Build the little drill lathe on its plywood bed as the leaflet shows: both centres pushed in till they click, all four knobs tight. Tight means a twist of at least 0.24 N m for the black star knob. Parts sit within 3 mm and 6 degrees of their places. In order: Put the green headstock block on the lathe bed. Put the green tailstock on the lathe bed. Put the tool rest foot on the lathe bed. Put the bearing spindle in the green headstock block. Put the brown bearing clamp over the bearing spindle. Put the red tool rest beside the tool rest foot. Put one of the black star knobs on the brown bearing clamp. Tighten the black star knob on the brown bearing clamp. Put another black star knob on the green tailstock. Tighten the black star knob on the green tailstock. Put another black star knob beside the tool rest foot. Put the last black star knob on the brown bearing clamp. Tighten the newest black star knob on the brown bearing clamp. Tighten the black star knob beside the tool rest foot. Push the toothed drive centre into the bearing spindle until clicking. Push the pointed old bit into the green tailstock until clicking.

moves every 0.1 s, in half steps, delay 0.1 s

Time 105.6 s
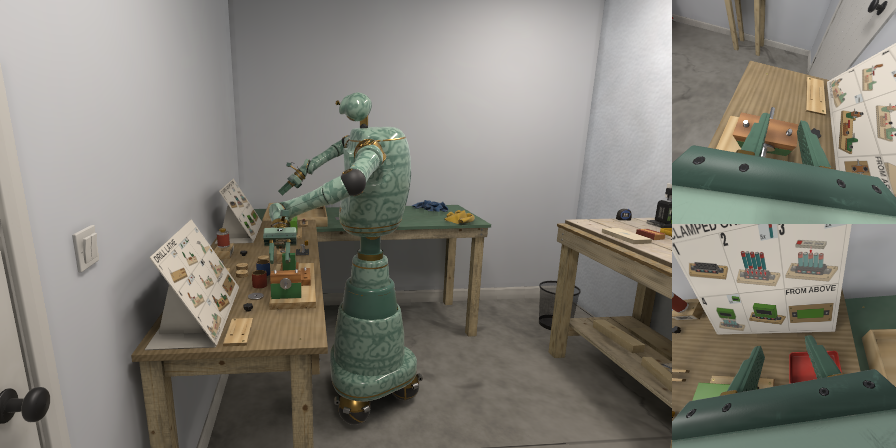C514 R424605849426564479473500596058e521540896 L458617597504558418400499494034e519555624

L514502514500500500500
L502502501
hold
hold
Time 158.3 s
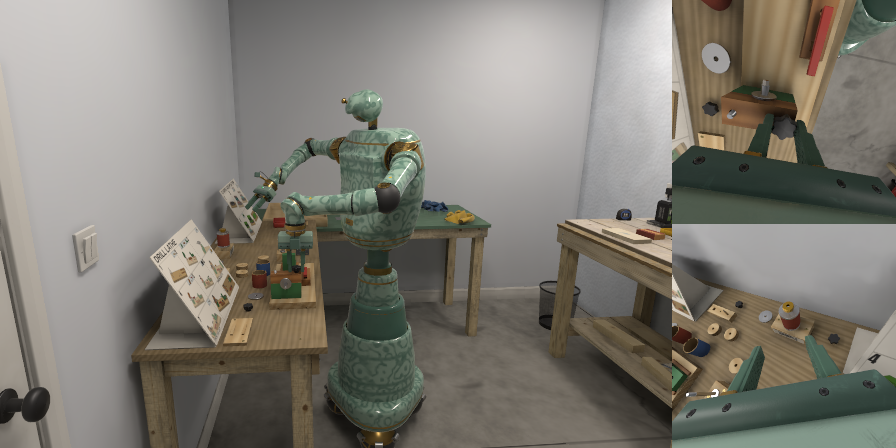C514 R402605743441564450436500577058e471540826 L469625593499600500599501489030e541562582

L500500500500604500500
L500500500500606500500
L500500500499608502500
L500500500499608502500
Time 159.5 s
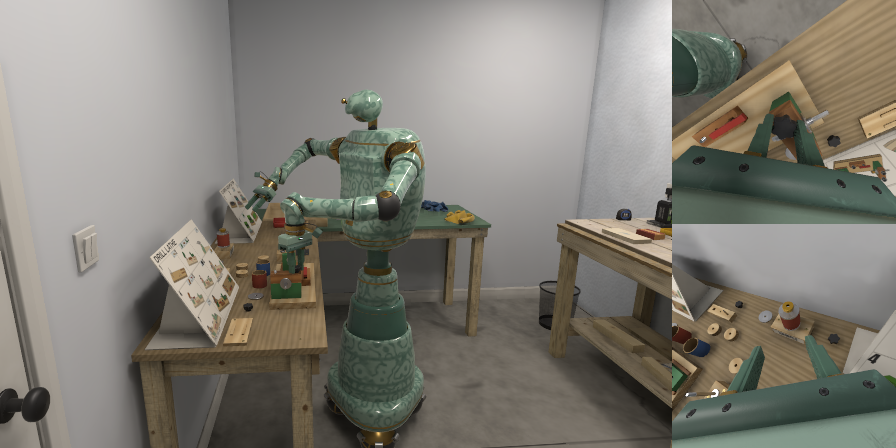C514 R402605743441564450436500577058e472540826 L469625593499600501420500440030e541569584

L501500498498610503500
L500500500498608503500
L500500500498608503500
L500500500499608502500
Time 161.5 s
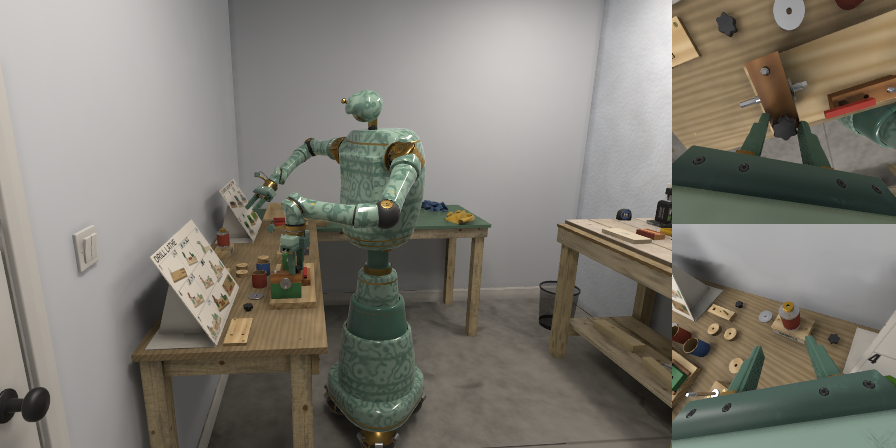C514 R402605743441564450436500577058e472540826 L469625593499600501548500588040e542576588

hold
hold
R487514505501514498500 L502468501
R471530512501530498500 L502436501499498502500
R464536514499536497500 L506426494499494504500
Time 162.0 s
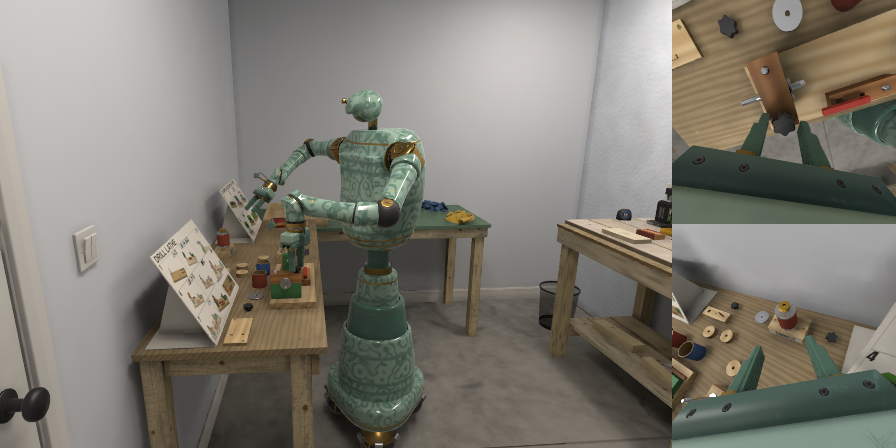C514 R399608744437564457444500583058e469543824 L469619593498600500547501588040e542573586

R464534514499536497500 L512436489502490511500
R467534514501536498500 L522458481504484519500
R468534515501536498497 L530480477503480524500
R467534516501536498500 L531492475504478527500
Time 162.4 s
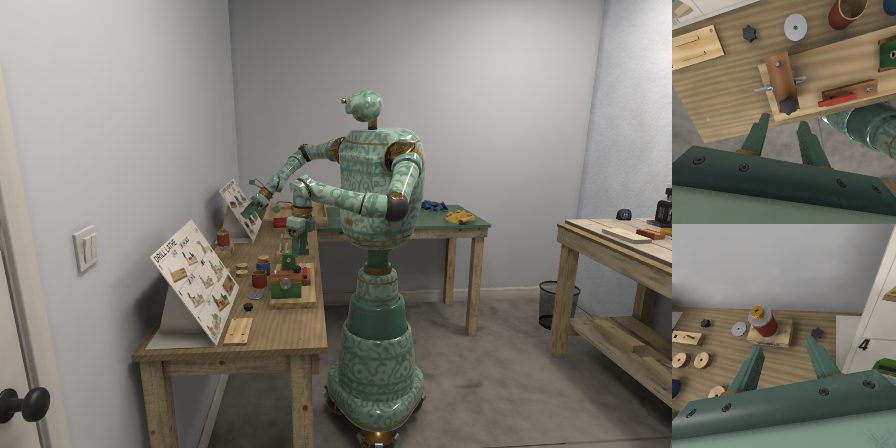C514 R392616747429565474468502595055e463549819 L473609590485599501537505593040e552570581

R466534515501536498500 L530494474503476528500
R467534514501536498500 L530494474503476528500
R468534515501536498500 L531494475505478528500
R468536515502536497500 L532494474505478528500
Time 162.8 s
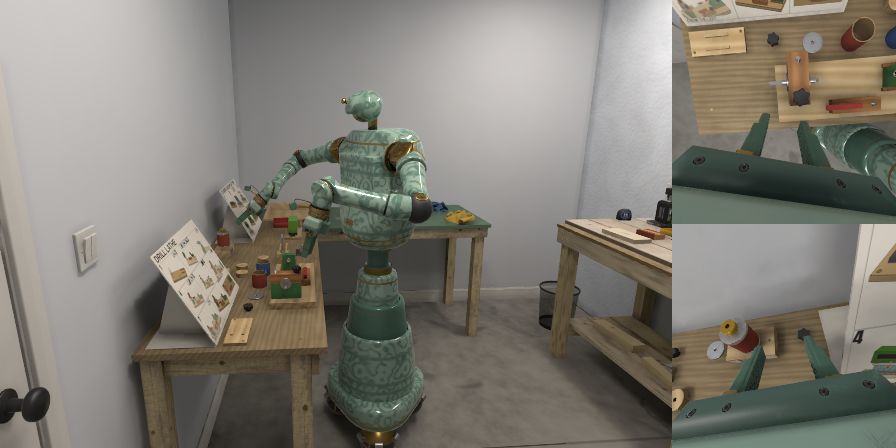C514 R384623750426567494494502600055e457556812 L479608584465594499519508598040e570569579

R468536515502536497500 L531494472503478528500
R468534515499536497500 L531494472503478528500
R470534516499536497500 L531494472503478528500
R470534516501536498500 L532492474503476528500e572448505
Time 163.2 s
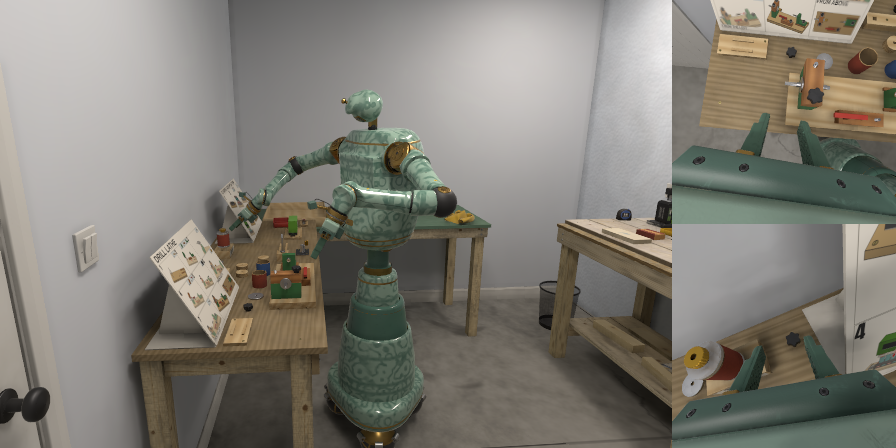C514 R377631753428569513520502598055e451564803 L486607578447584493500508600040e588562579

R471534514501536498497 L532492474503476528500
R471534514501536498500 L532492471503478528500
R471534514499534497500 L530490470503478528500
R471534512499534497500 L530490474504478529500
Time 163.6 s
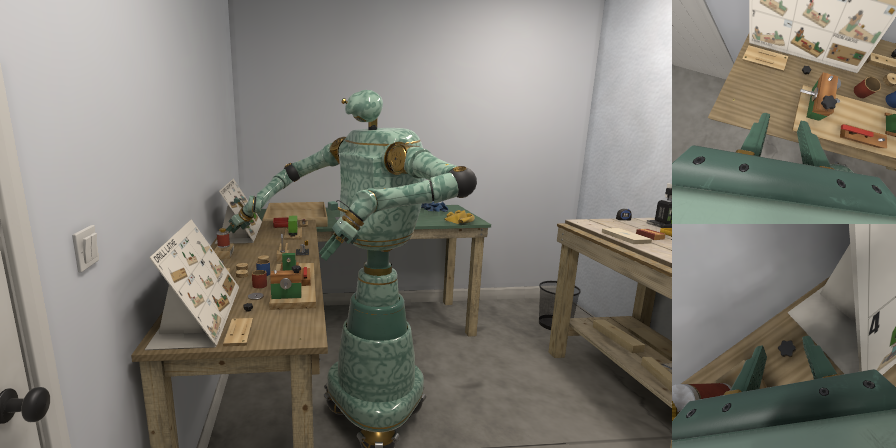C514 R371639757435570531545501589052e447570792 L493605572432572484481505598040e599543580

R473532511501534498500 L529490479504482527500
R484520506501522498500 L521494487503490517500
R496504502
hold
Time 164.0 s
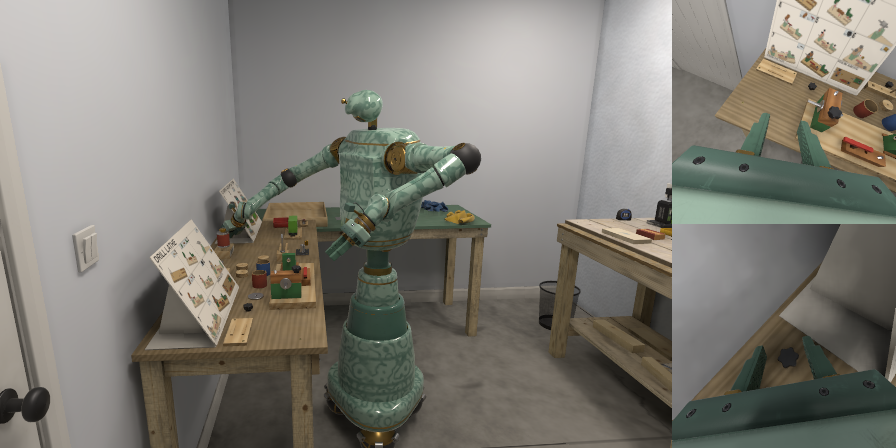C514 R367643758443571542559500581052e445574783 L497604569425563480473499596040e600532581

hold
hold
R500500500
R501500498e497494498
R499500497
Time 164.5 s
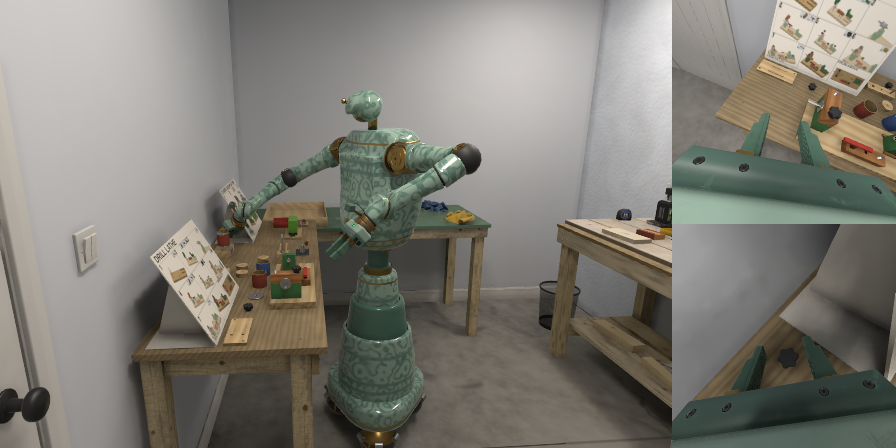C514 R367643758442570541559500581052e445574783 L497604569425563479473500596040e600532581

hold
hold
hold
R504514501500500500497
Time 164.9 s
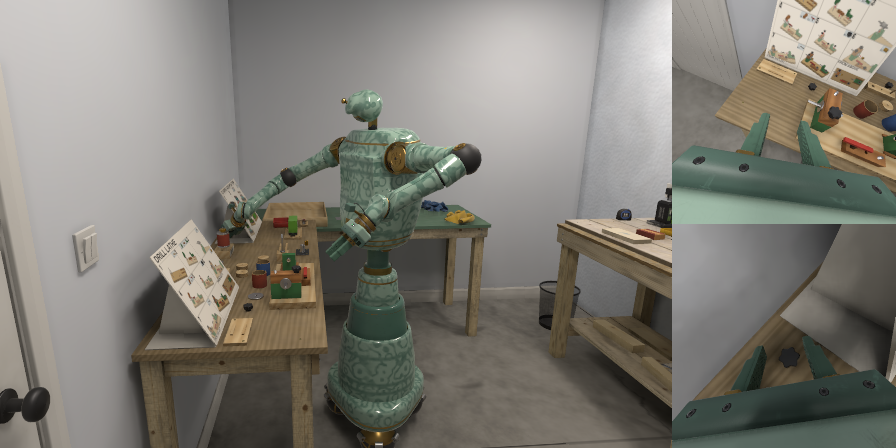C514 R367643758442570541559500581052e445573782 L497604569425563479473500596040e600532581

R509532501
R506538502500500500497
R502532501
R500520500
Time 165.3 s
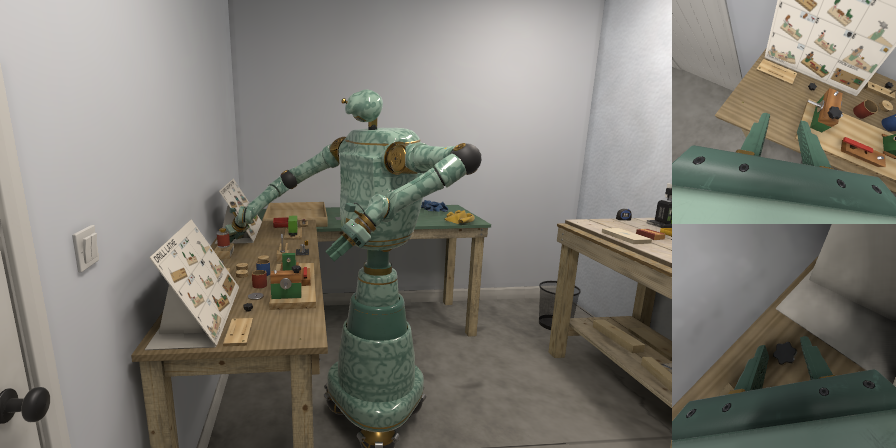C514 R368650758443570542559500581046e446577780 L497604569425563479473500596040e600532581

hold
hold
R502498501500500500460
R502500501500500500460
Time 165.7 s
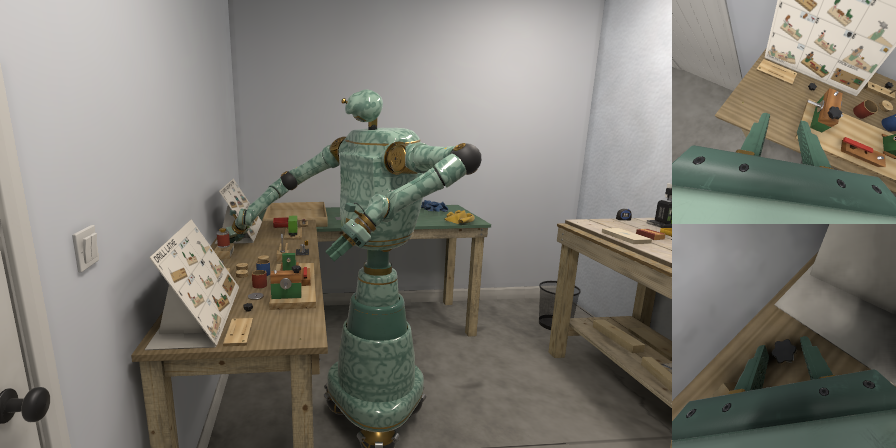C514 R368651758442570542559500581031e446577779 L497604569425563479473500596040e600532581

R500500500500500500490
R500500500500500500490
R500500500500500500490
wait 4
R500476500
R502452501
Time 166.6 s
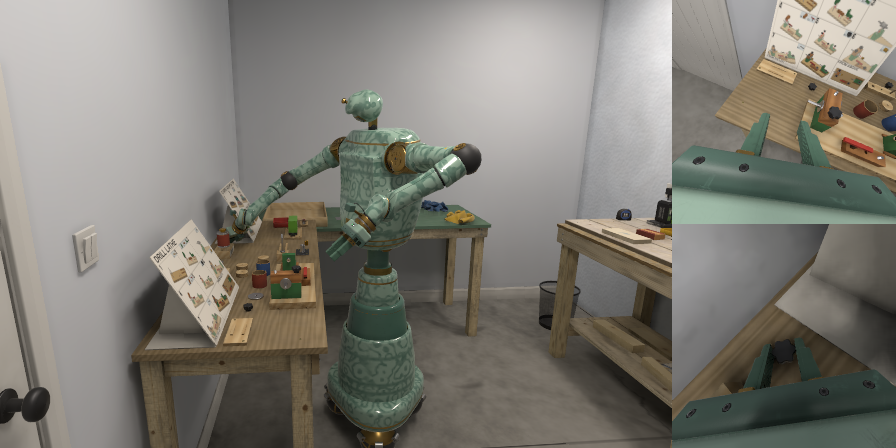C514 R368651758443570542559500581031e446576780 L497604569425563479473500596040e600532581

R505428496500498500500
R509414490500496500500
R516402484500494500500
R523398477500492500500
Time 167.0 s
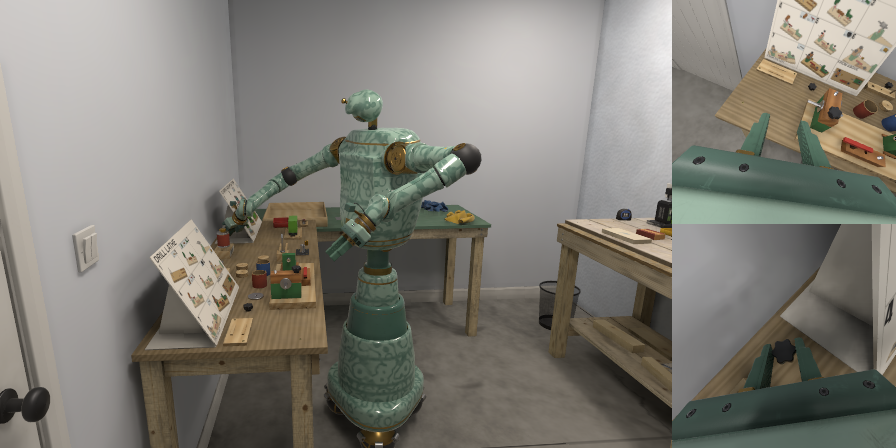C514 R370635756441570540557501582031e445569788 L497604569425563479473500596040e600532581

R536410461500486500500
R551428443500480500500e498474518
R564454430502474501500
R572476421503470499500
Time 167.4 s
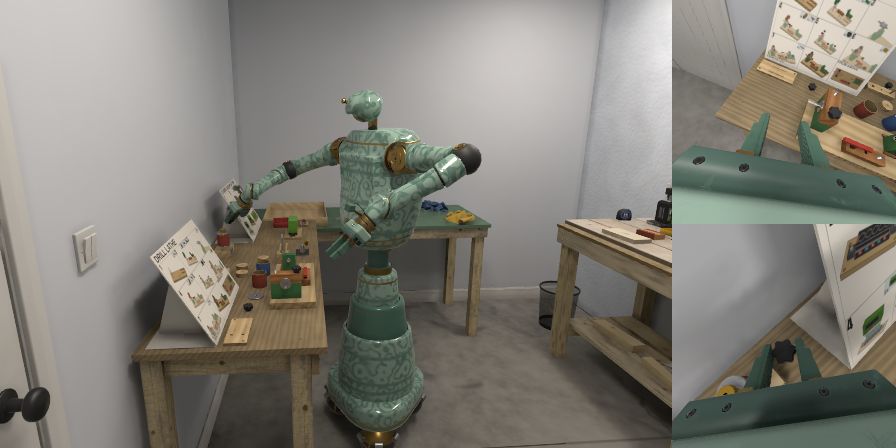C514 R378617747436570532546501589031e445564793 L497604569425563479473500596040e600532581

R576492416501468498500
R577498414500468500500
R579500415500468500500
R580502414501468498500
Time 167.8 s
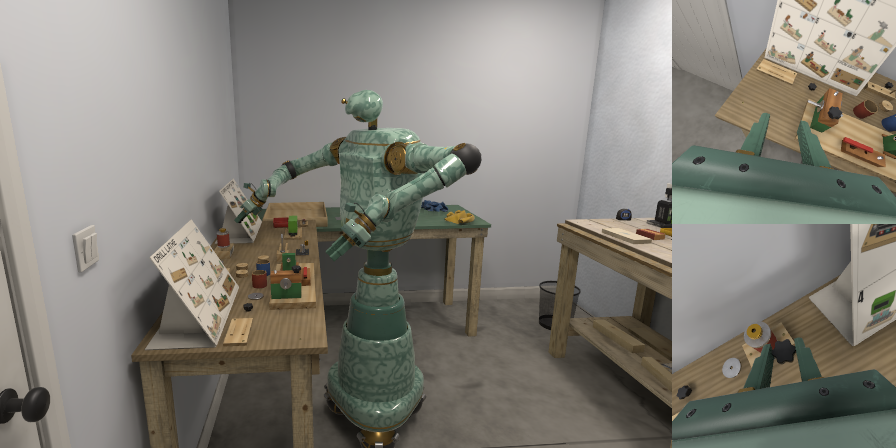C514 R395615729430570517524500597031e445567790 L497604569425563479473500596040e600532581

R579500415501468498500
R579500415500468500500e492518458
R579500415500468500500
R579500415500468500500
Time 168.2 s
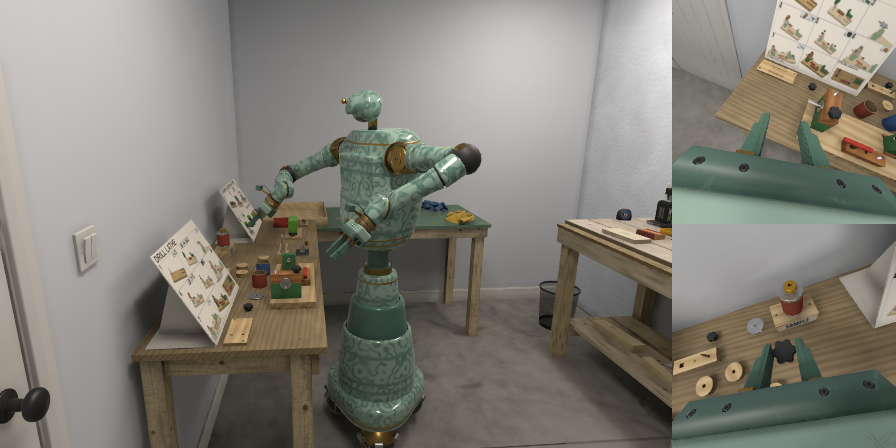C514 R412615711428570501501500600031e444572781 L497604569425563479473500596040e600532581

R580500417498468499500
R580500417498468499500
R579500418500468500500
R580502417500468500500
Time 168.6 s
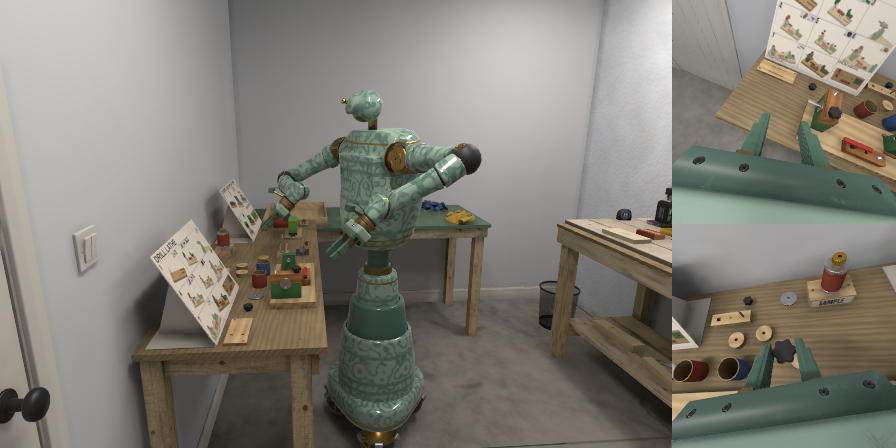C514 R429615693430570484477500597031e444578769 L497604569425563479473500596040e600532581

R580506417500468500500
R578514420500468500500
R571534427498472499500e511514440
R562558436498476499500
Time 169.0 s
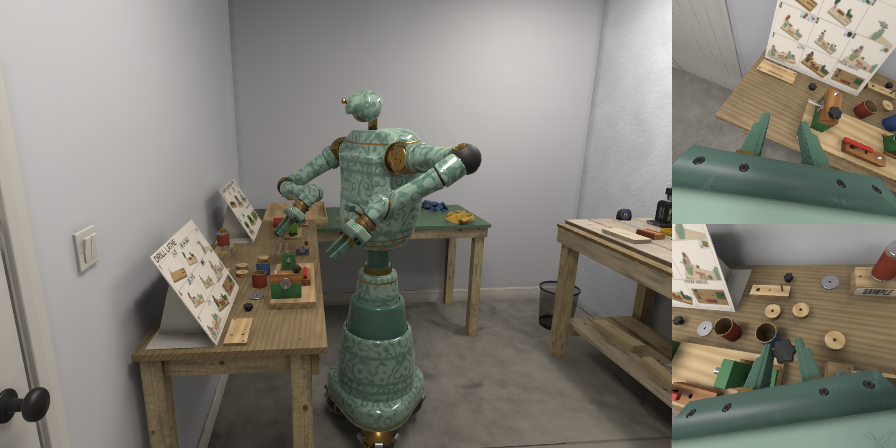C514 R446618675436570469456499590031e446583754 L497604569425563479473500596040e600532581

R546580454500480500500
R532590471500486500500
R516560487
R506522499
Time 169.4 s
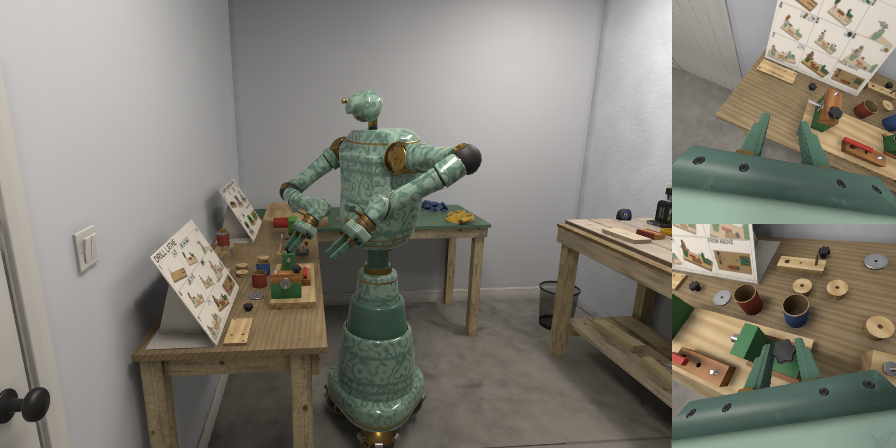C514 R455635665440570461445499584031e450587748 L497604569426563479473500596040e600532581

hold
hold
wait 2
R499500502
hold
